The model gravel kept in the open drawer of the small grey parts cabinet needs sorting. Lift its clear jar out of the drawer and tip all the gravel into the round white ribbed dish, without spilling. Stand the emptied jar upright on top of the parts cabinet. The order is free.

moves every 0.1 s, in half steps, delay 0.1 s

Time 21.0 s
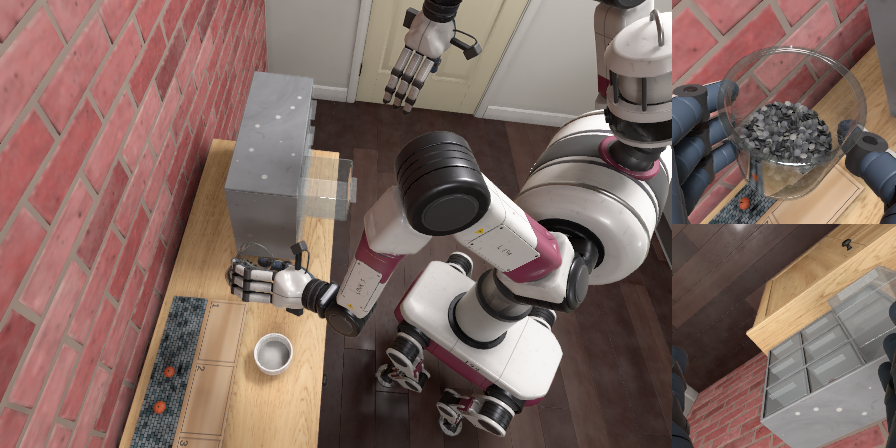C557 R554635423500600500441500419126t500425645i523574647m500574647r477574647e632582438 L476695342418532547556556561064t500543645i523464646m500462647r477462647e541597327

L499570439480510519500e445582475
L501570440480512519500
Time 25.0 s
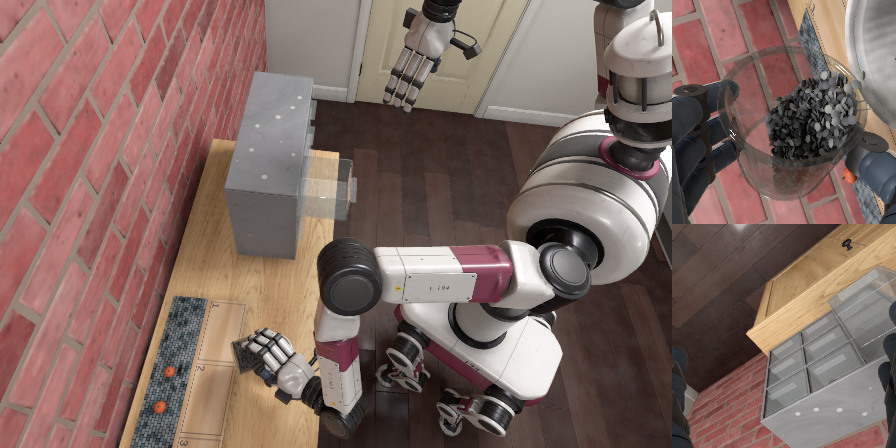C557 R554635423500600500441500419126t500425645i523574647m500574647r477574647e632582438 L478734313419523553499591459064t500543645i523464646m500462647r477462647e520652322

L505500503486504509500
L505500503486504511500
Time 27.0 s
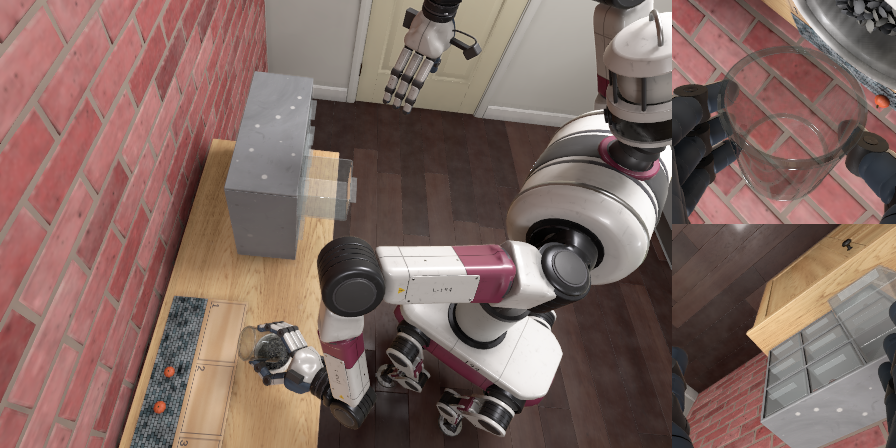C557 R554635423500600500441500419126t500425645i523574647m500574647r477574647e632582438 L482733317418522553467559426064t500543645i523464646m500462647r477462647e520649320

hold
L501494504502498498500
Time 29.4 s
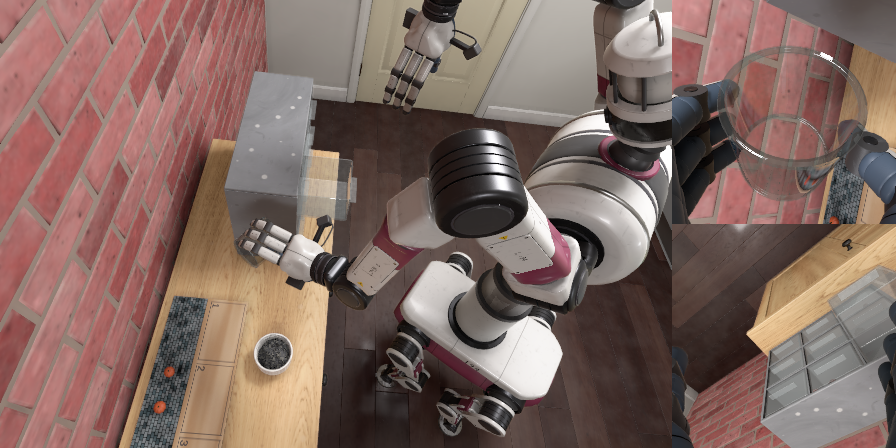C557 R554635423500600500441500419126t500425645i523574647m500574647r477574647e632582438 L480685356421535551547587513064t500543645i523464646m500462647r477462647e548590321

L498454537526486480500
L498454539526486480500
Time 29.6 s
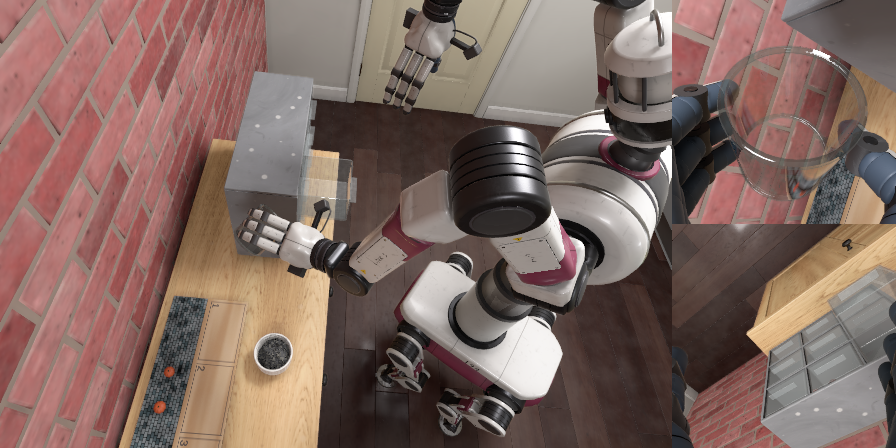C557 R554635423500600500441500419126t500425645i523574647m500574647r477574647e632582438 L480680360421536550552582524064t500543645i523464646m500462647r477462647e553587319

L497456542526488480500
L497458544526488478500
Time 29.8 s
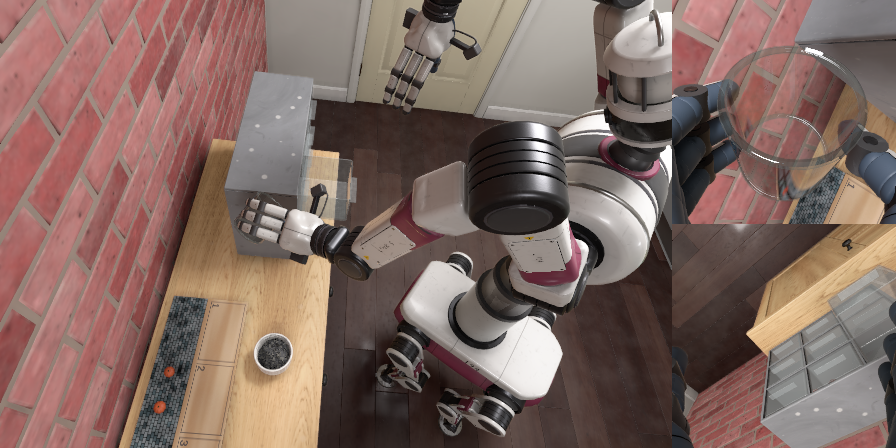C557 R554635423500600500441500419126t500425645i523574647m500574647r477574647e632582438 L480676364422537550557575535064t500543645i523464646m500462647r477462647e557584319

L498462546526486478500
L499466549528486479500
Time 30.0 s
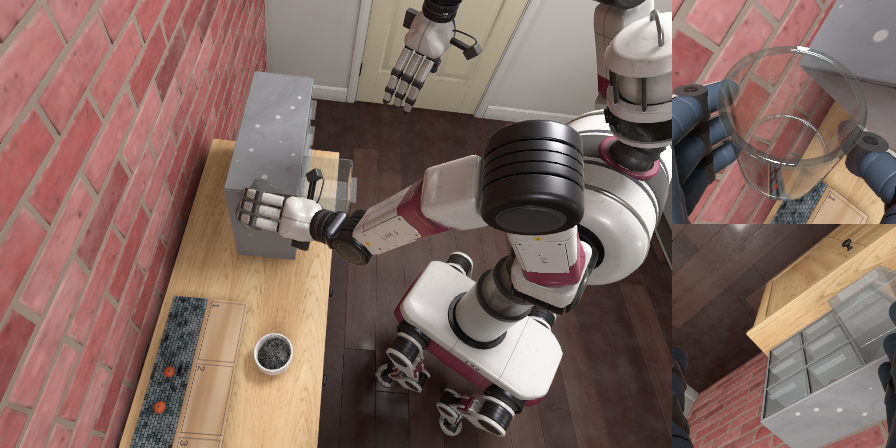C557 R554635423500600500441500419126t500425645i523574647m500574647r477574647e632582438 L479671369422539550561566544064t500543645i523464646m500462647r477462647e560582317

L497472552528486479500
L497480554526486480500
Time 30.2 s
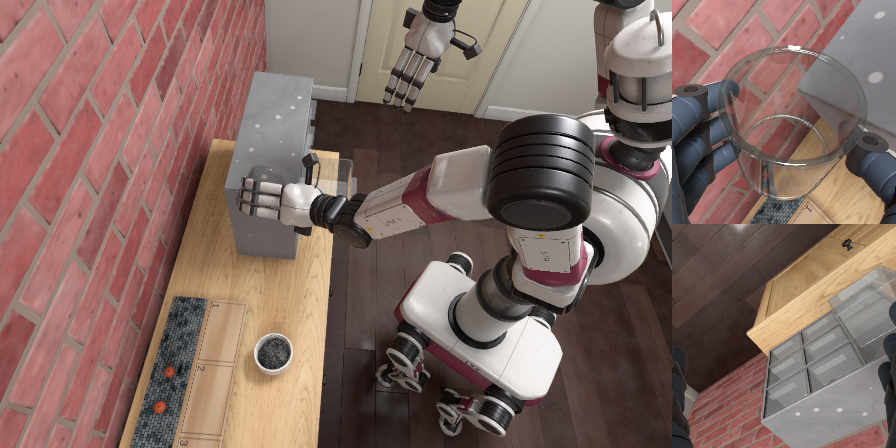C557 R554635423500600500441500419126t500425645i523574647m500574647r477574647e632582438 L479668375423539550563556554064t500543645i523464646m500462647r477462647e561581318

L496486556526484480500
L499494560526484480500
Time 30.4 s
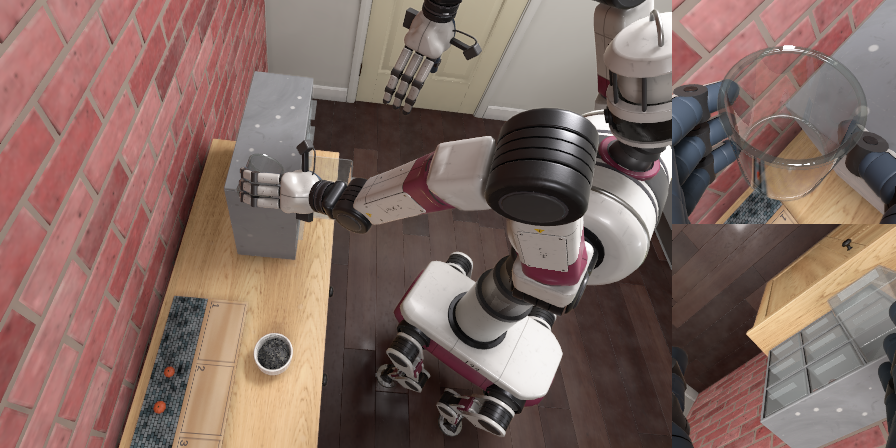C557 R554635423500600500441500419126t500425645i523574647m500574647r477574647e632582438 L479666382423541549563542565064t500543645i523464646m500462647r477462647e562580322

L499498560526486480500
L496504558526486480500
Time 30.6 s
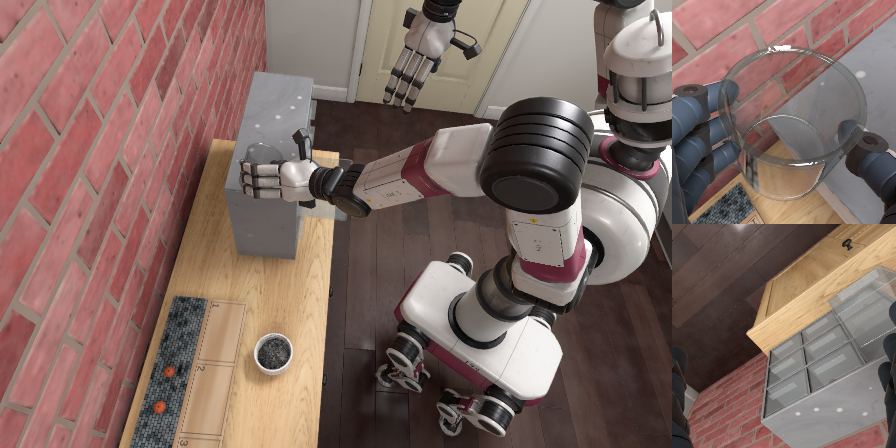C557 R554635423500600500441500419126t500425645i523574647m500574647r477574647e632582438 L479666387423542548563534570064t500543645i523464646m500462647r477462647e562580324

L496510556526484480500
L497518552524484480500
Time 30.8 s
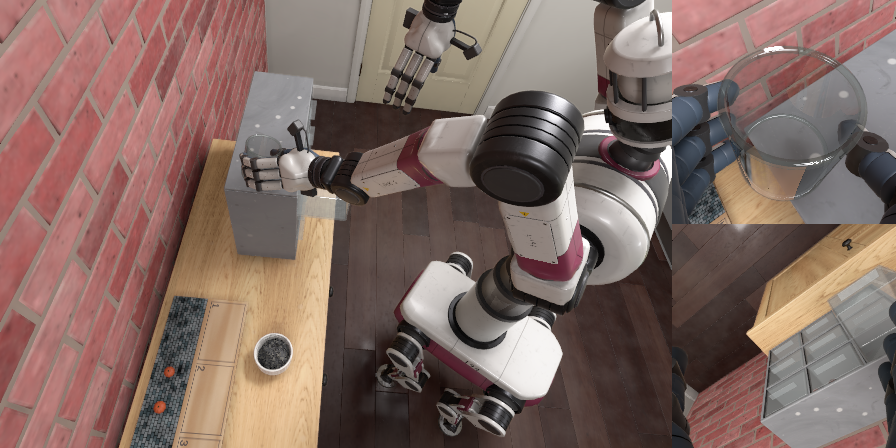C557 R554635423500600500441500419126t500425645i523574647m500574647r477574647e632582438 L478667393424543548561522576064t500543645i523464646m500462647r477462647e560581327

L500520547523486483500
L499522535517490486500
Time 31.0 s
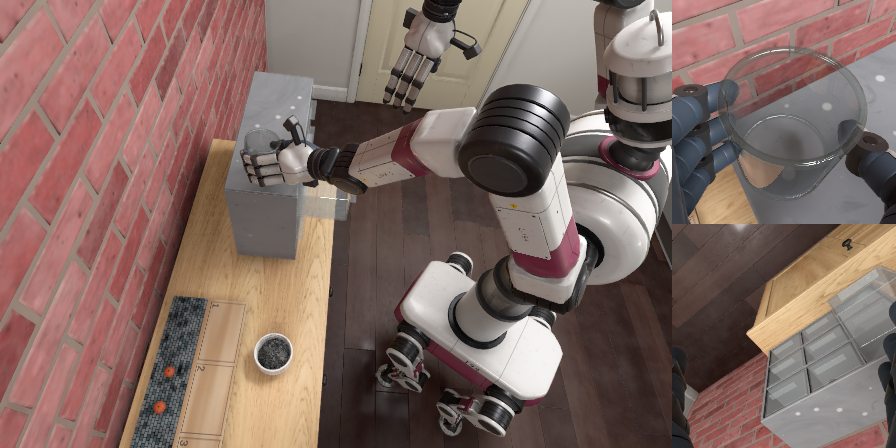C557 R554635423500600500441500419126t500425645i523574647m500574647r477574647e632582438 L478669398424544548557511581064t500543645i523464646m500462647r477462647e558583331

L499524523512492489500
L501522512
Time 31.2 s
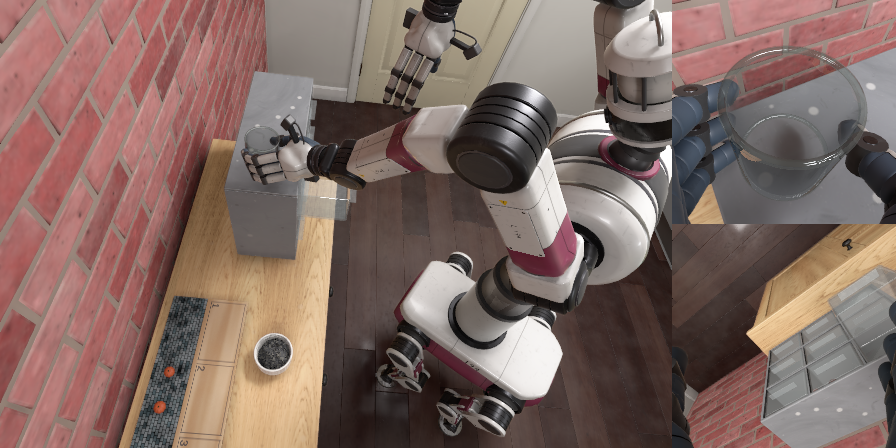C557 R554635423500600500441500419126t500425645i523574647m500574647r477574647e632582438 L478672402425545547554502584064t500543645i523464646m500462647r477462647e555585335

L501516506
L500512502
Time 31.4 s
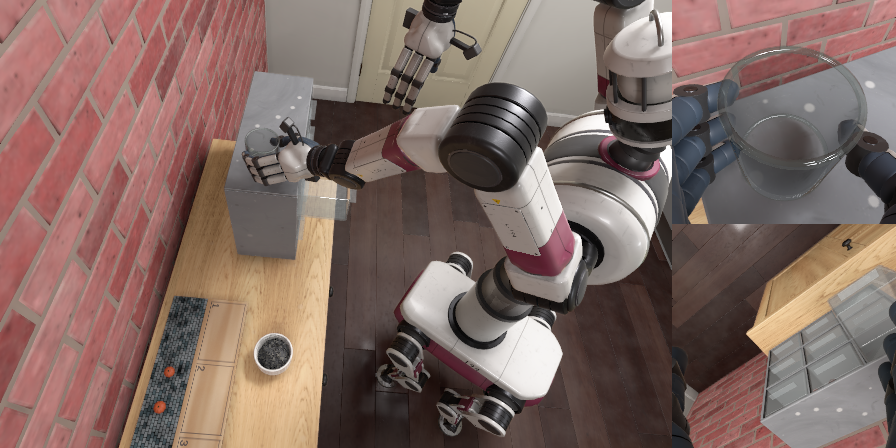C557 R554635423500600500441500419126t500425645i523574647m500574647r477574647e632582438 L478674403425546547553501584064t500543645i523464646m500462647r477462647e554586336

L500508498500500498500
hold
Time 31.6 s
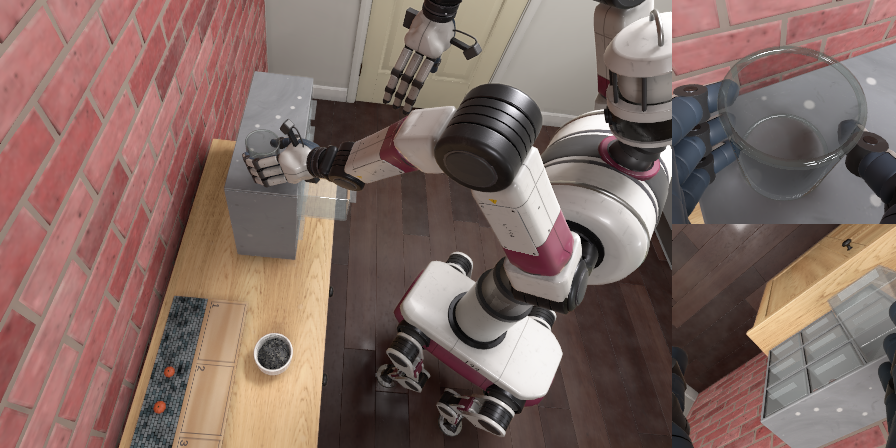C557 R554635423500600500441500419126t500425645i523574647m500574647r477574647e632582438 L478675403425546547553501584064t500543645i523464646m500462647r477462647e553587336

hold
hold
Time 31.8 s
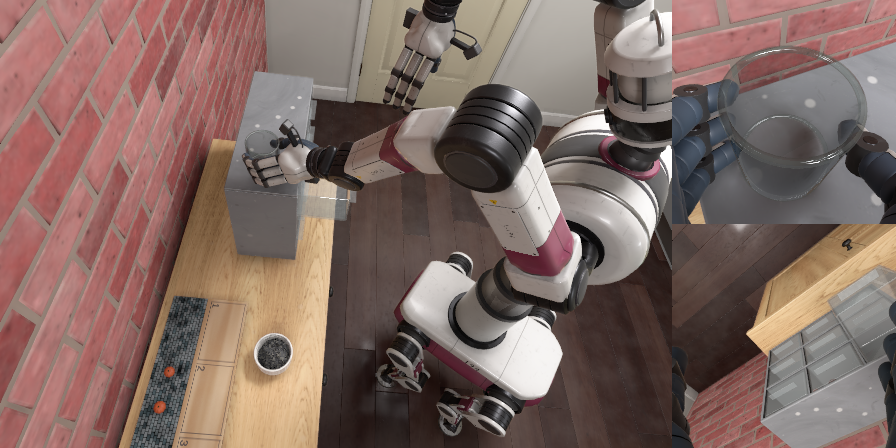C557 R554635423500600500441500419126t500425645i523574647m500574647r477574647e632582438 L478675403425546547553501585064t500543645i523464646m500462647r477462647e553587336

Lt500472494i500515497m500516497r500517497
L502500500t500490499i500505499m500506499r500506499
Lt500501500i500499500m500499500r500499500
Lt500502500i500498500m500498500r500498500
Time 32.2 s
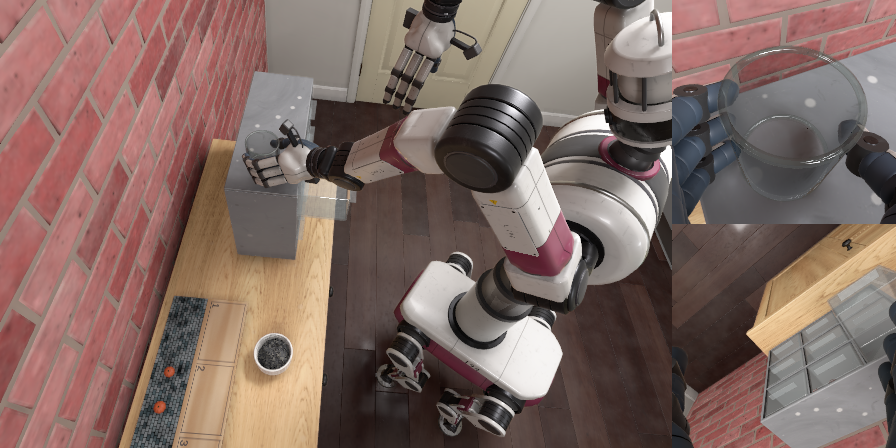C557 R554635423500600500441500419126t500425645i523574647m500574647r477574647e632582438 L478675403425547547553501584065t500544644i523463646m500462647r477462647e553586336

Lt500503500i500497500m500497500r500497500
Lt500503500i500496500m500496500r500496500
L502498498t500510500i500486500m500489500r500488500
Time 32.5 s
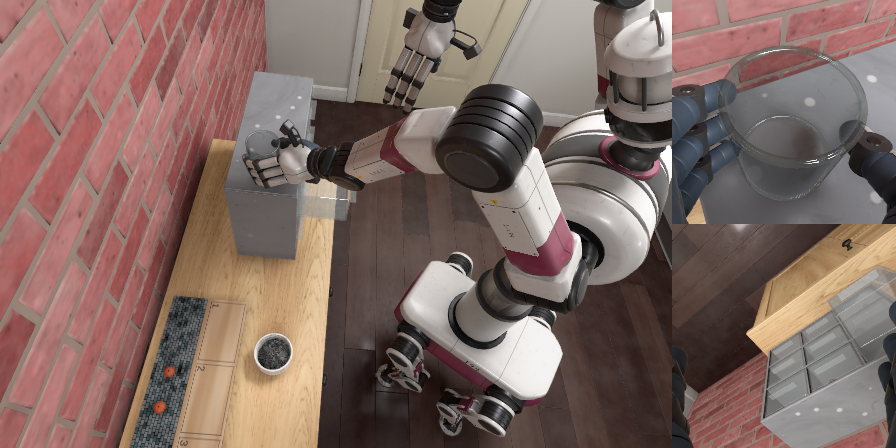C557 R554635423500600500441500419126t500425645i523574647m500574647r477574647e632582438 L478675403425546547554501584069t500546645i523462646m500460647r477460647e553586336

L507494494t500508500i500488500r500490500
L514488491t500504500i500491500
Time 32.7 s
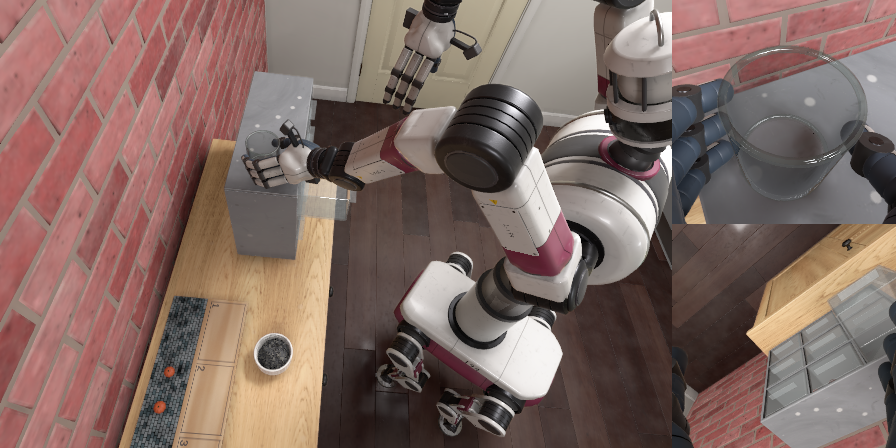C557 R554635423500600500441500419126t500425645i523574647m500574647r477574647e632582438 L478675403425546547554501584075t500549645i523458646m500456647r477456647e554586336

L524482487
L533474481
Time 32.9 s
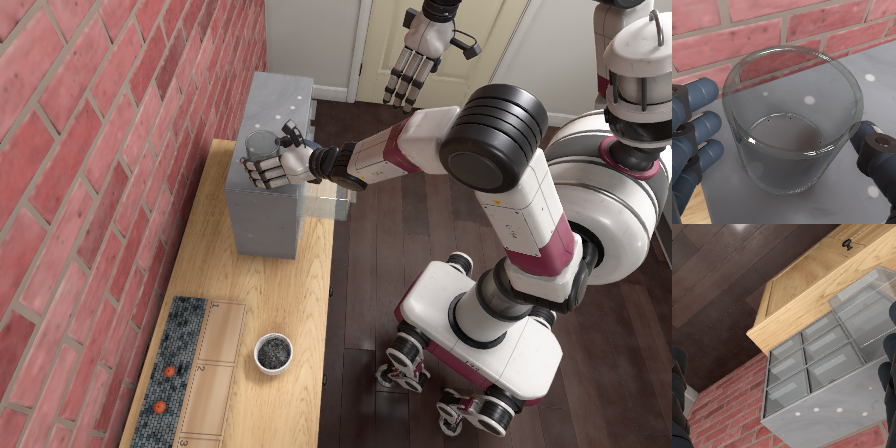C557 R554635423500600500441500419126t500425645i523574647m500574647r477574647e632582438 L480673401425546547554501584086t500553645i523450646m500450647r477450647e556584334

L542468475e550468483
L548462469e558464477
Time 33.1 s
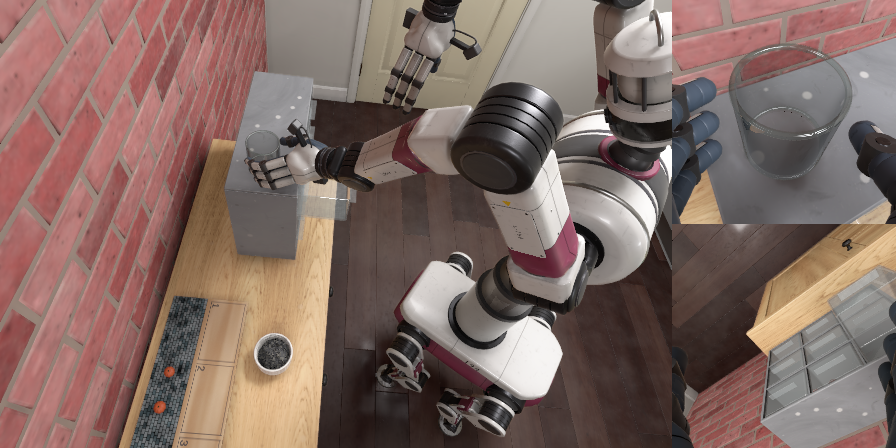C557 R554635423500600500441500419126t500425645i523574647m500574647r477574647e632582438 L484670399425546547553501585086t500553645i523449646m500449647r477449647e561581332

L550460469e559466471
L543466472e548474465
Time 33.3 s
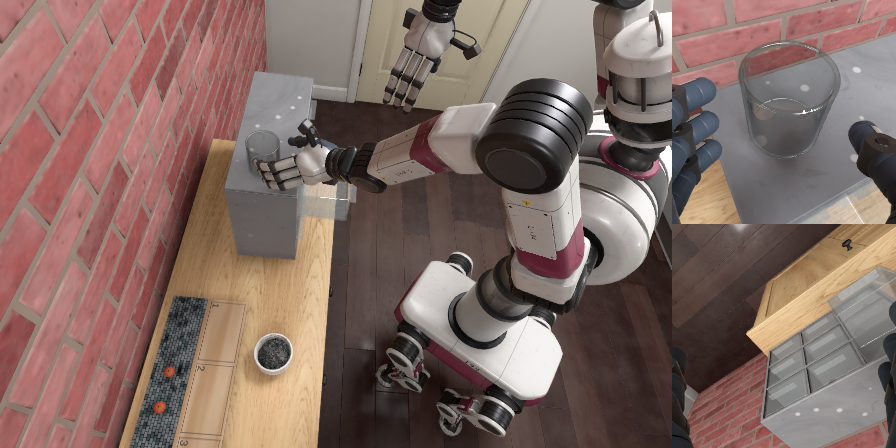C557 R554635423500600500441500419126t500425645i523574647m500574647r477574647e632582438 L488667397425546547554501584086t500553645i523449646m500449647r477449647e564579330

L534474478e499504412
L526480488500500502500e446544364
